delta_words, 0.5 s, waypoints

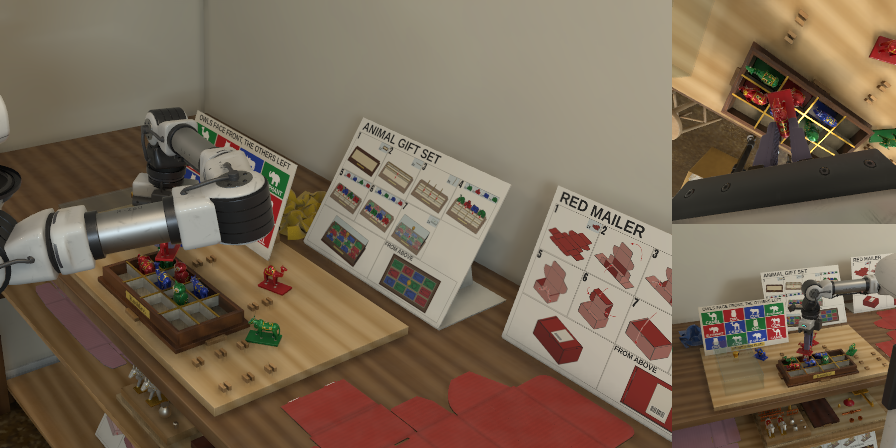R -275 780 1473, -5 100 1, 100 5 -8, 15. Base. Camera 913, 2 44 90, 100 -5 0

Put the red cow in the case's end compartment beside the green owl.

R right 73 down 4 near 108 tipaway 1 ccw 37 tipright 2 close 15 B500500500
